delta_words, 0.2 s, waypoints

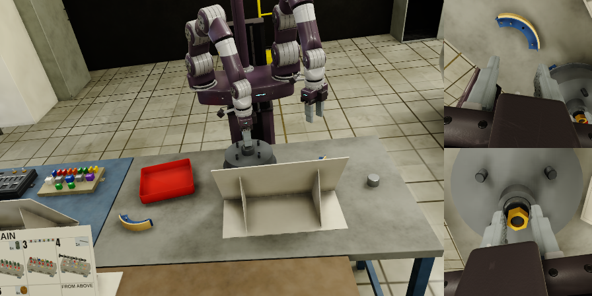R -9 750 1171, 0 100 0, 9 0 -100, 33. L 255 671 1159, 1 100 0, -79 1 -61, 46. Base. Camera 1773, -8 55 83, 99 15 0

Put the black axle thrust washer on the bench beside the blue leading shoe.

R away 1 cw 26 L right 0 B500500500
